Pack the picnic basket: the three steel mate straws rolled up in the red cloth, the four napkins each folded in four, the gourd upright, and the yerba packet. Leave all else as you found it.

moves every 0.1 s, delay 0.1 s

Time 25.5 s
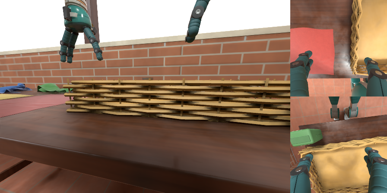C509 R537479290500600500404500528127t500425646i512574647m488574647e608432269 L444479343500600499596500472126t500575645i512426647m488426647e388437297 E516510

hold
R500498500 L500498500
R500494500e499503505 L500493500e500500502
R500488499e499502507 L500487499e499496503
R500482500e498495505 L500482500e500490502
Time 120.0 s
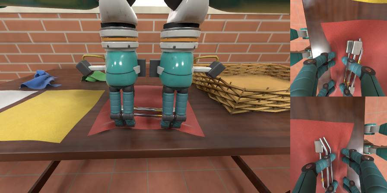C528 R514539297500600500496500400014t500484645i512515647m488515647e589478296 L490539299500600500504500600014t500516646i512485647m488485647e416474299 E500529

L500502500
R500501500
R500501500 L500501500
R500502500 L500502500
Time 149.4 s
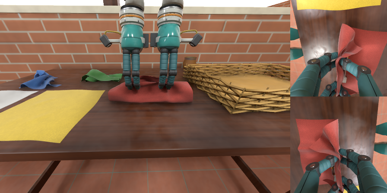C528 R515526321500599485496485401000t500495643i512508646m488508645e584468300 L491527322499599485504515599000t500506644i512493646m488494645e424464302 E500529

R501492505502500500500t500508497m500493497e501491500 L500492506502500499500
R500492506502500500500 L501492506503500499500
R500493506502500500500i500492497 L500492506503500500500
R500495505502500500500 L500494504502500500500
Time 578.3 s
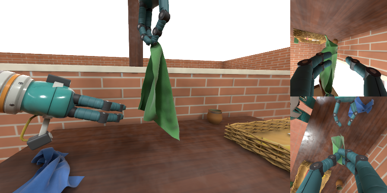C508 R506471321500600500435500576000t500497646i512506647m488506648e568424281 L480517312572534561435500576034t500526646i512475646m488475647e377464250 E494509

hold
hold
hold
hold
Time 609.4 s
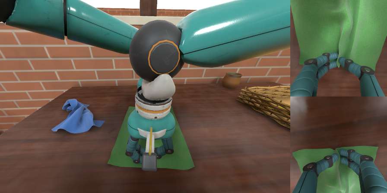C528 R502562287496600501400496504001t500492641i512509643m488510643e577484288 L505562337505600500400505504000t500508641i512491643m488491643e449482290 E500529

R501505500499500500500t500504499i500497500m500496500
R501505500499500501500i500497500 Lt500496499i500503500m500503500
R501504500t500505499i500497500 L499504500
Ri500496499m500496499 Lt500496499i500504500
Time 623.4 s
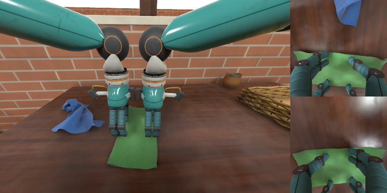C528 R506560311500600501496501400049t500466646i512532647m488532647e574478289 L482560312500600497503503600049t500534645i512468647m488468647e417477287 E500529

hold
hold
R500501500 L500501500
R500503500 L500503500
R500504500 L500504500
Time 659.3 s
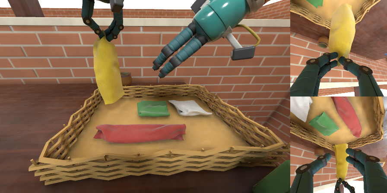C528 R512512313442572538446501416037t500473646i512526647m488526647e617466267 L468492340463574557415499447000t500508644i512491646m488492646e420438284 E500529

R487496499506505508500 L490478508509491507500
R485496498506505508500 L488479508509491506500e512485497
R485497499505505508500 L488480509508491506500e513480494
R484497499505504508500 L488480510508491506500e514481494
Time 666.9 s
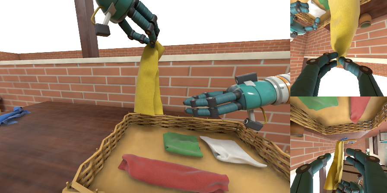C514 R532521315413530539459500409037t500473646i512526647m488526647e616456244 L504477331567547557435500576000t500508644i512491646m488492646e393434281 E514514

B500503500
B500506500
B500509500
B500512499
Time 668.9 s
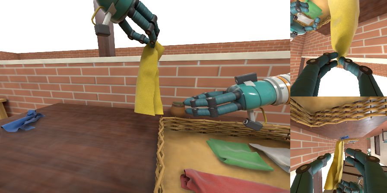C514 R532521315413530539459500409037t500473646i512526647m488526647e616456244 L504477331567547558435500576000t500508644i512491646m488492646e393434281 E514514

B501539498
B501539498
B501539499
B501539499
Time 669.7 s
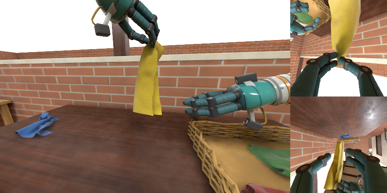C514 R532521315413530539459500409037t500473646i512526647m488526647e616456244 L504477331567547558435500576000t500508644i512491646m488492646e393434281 E514514

B502537499
B501536499
B501535499
B501534498
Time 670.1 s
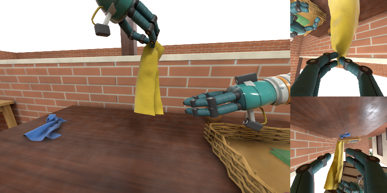C514 R532521315413530539459500409037t500473646i512526647m488526647e616456244 L504477331567547557435500576000t500508644i512491646m488492646e393434281 E514514

B501532498
B501530499
B501529499
B500528499
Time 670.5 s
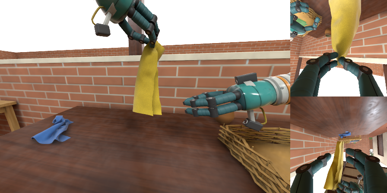C514 R532521315413530539459500409037t500473646i512526647m488526647e616456244 L504477331567547557435500576000t500508644i512491646m488492646e393434281 E514514

B500526499
B501523499
B501521499
B501519500
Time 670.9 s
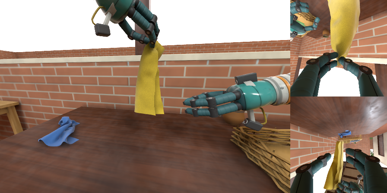C514 R532521315413530539459500409037t500473646i512526647m488526647e616456244 L504477331567547558435500576000t500508644i512491646m488492646e394434281 E514514

B500517500
B500515499
B500512499
B500509500
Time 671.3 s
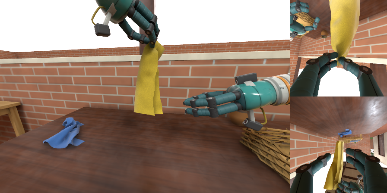C514 R532521315413530539459500409037t500473646i512526647m488526647e616456244 L504477331567547557435500576000t500508644i512491646m488492646e394434281 E514514

B500507500
B501505500
hold
hold
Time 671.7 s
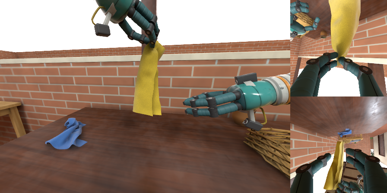C514 R532521315413530539459500409037t500473646i512526647m488526647e616456244 L504477331567547557435500576000t500508644i512491646m488492646e393434281 E514514

hold
hold
hold
hold
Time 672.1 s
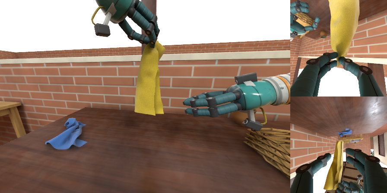C514 R532521315413530539459500409037t500473646i512526647m488526647e616456244 L504477331567547558435500576000t500508644i512491646m488492646e393434281 E514514

hold
hold
hold
E487500
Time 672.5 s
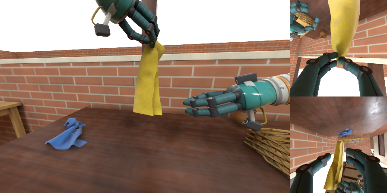C514 R532521315413530539459500409037t500473646i512526647m488526647e616456244 L504477331567547557435500576000t500508644i512491646m488492646e393434281 E514514

E466500
E446500
E444500
E461500
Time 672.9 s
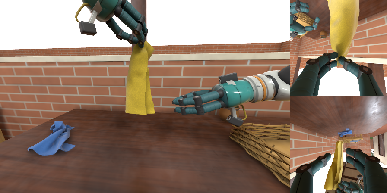C514 R522521319409530529469500405037t500473646i512526647m488526647e613456257 L492477331560547565427500568000t500508644i512491646m488492646e388434269 E508514

hold
hold
hold
hold
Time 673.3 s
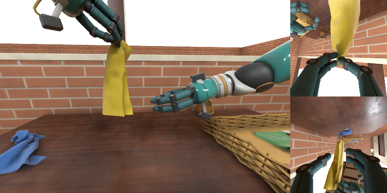C514 R510521321406530517482500402037t500473646i512526647m488526647e609456272 L479477329551547572418500558000t500508644i512491646m488492646e384434253 E500514

hold
hold
hold
hold
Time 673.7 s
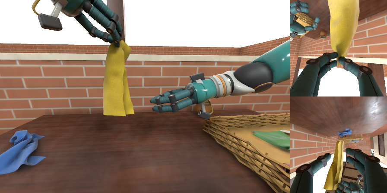C514 R510521321406530517483500402037t500473646i512526647m488526647e608456272 L478477329551547572418500558000t500508644i512491646m488492646e384434253 E500514

hold
hold
hold
hold
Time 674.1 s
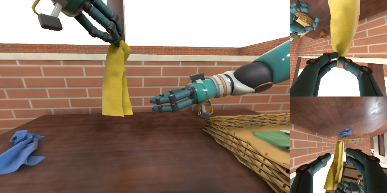C514 R510521321406530517483500402037t500473646i512526647m488526647e608456272 L478477329551547572418500558000t500508644i512491646m488492646e384434253 E500514

hold
hold
hold
hold
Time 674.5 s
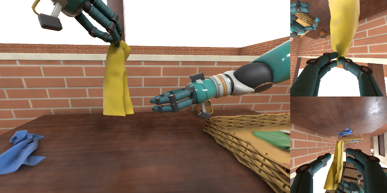C514 R510521321406530517483500402037t500473646i512526647m488526647e608456272 L478477329551547572418500558000t500508644i512491646m488492646e384434253 E500514

hold
hold
hold
R496501500500499501500t500501500i500499500m500499500
R492503500500498501500
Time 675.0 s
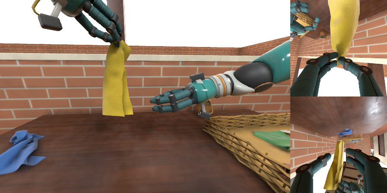C514 R510521321406530517483500402037t500473646i512526647m488526647e608456272 L478477329551547572418500558000t500508644i512491646m488492646e384434253 E500514

R487505501500496502500t500505499i500496499m500497499
R484506501500495503500t500502500i500498500m500498500
R483506501500495503500t500504499i500497499m500497499
R482505501501496503500t500501500i500499500m500498500
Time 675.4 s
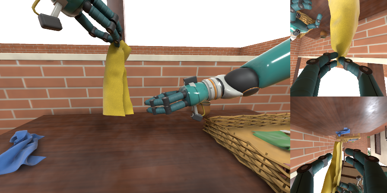C514 R505523321405527512488500401031t500476645i512524646m488524646e604459276 L478477329551547572418500558000t500508644i512491646m488492646e384434253 E500514

R482506501500497502500t500503499i500497499
R482506501500498501500t500501501i500498501m500498501
R482504501t500502500i500499500m500499500
R483504501t500506499i500496499m500496499e487505507
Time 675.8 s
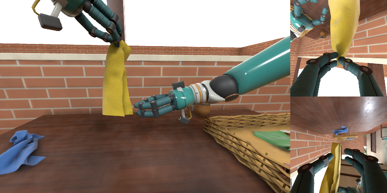C514 R496525321403524507493500400027t500478645i512521646m488522646e599464280 L478477329551547572418500558000t500508644i512491646m488492646e384434253 E500514

R486504501t500502500i500498500m500498500
R490502501t500504499i500496499m500496499
R495502501t500497501i500501501m500500501
hold
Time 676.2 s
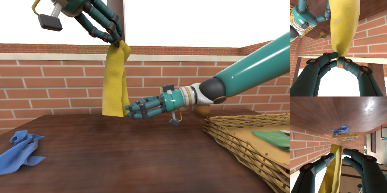C514 R490527322403524507493500400021t500482645i512519646m488519646e594466282 L478477329551547572418500558000t500508644i512491646m488492646e384434253 E500514

Rt500497501
hold
hold
hold
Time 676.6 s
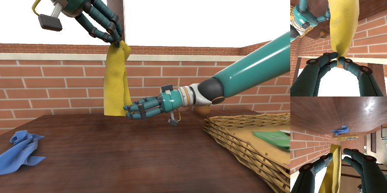C514 R490527322403524507493500400024t500479646i512520647m488520647e594466282 L478477329551547572418500558000t500508644i512491646m488492646e384434253 E500514

hold
hold
hold
hold
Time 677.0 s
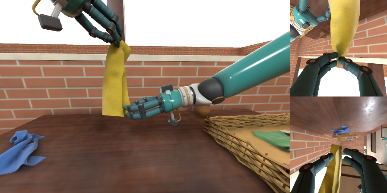C514 R490527322403524507493500400024t500479646i512520647m488520647e594466282 L478477329551547572418500558000t500508644i512491646m488492646e384434253 E500514

hold
hold
hold
hold
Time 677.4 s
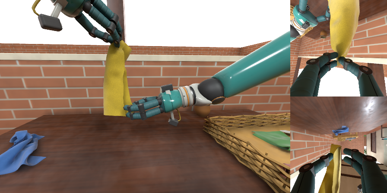C514 R490527322403524507493500400024t500479646i512520647m488520647e594466282 L478477329551547572418500558000t500508644i512491646m488492646e384434253 E500514

hold
hold
Rt500501500i500499500m500498500
Rt500503499i500498499m500497499
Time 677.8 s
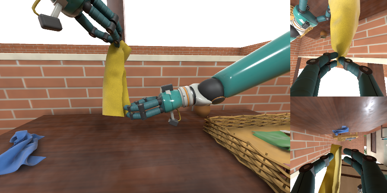C514 R490527322403524507493500400024t500479646i512520647m488520647e594466282 L478477329551547572418500558000t500508644i512491646m488492646e384434253 E500514

Rt500506498i500495498m500495498
R500500501t500501500i500499500m500499500
R501500502t500503499i500497499m500497499
Rt500502501i500498501m500498501
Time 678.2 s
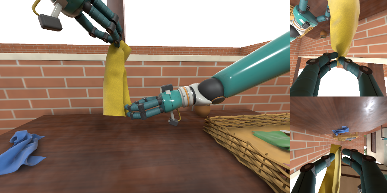C514 R490527322403524507493500400017t500483644i512517646m488516646e594466282 L478477329551547572418500558000t500508644i512491646m488492646e384434253 E500514

Rt500503501i500497501m500497501
R500499501t500500501i500500501m500501501
Rt500504499i500497499m500496499
R500500500t500501500i500499500m500499500
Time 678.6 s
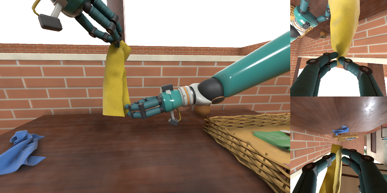C514 R490527322403524507493500400013t500485645i512515647m488514647e594466282 L478477329551547572418500558000t500508644i512491646m488492646e384434253 E500514

Rt500505499i500496499m500496499
Rt500508497i500493498m500493498
Rt500499500i500500501m500501500
Ri500502501
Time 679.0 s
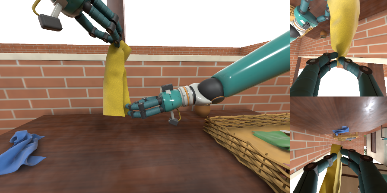C514 R490527322403524507493500400004t500490644i512511646m488511646e594466282 L478477329551547572418500558000t500508644i512491646m488492646e384434253 E500514

Rt500495502m500504501
hold
Rt500503500i500496500m500497500
Rt500504500i500495500m500496500
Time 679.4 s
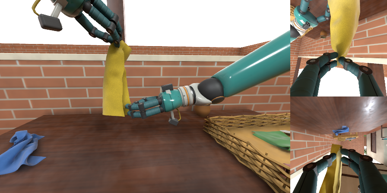C514 R490527322403524507493500400010t500486645i512513647m488513646e594466282 L478477329551547572418500558000t500508644i512491646m488492646e384434253 E500514

Rt500504500i500495500m500496500
Rt500504500i500495500m500496500
Rt500504500i500495500m500496500
Rt500504500i500495500m500496500
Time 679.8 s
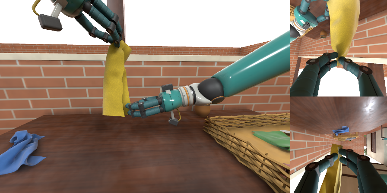C514 R490527322403524507493500400000t500491645i512507647m488509646e594466282 L478477329551547572418500558000t500508644i512491646m488492646e384434253 E500514

Rt500505500i500494500m500495500
Rt500506500i500494499m500494500
Rt500502499m500494499
Rt500506497i500493497m500496498
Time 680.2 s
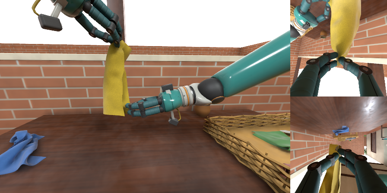C514 R490527322403524507493500400000t500492647i512505648m488506648e594466282 L478477329551547572418500558000t500508644i512491646m488492646e384434253 E500514

Rt500511495i500489495m500492496
Rt500516493i500486494m500489495
Rt500517492i500486493m500488494
hold
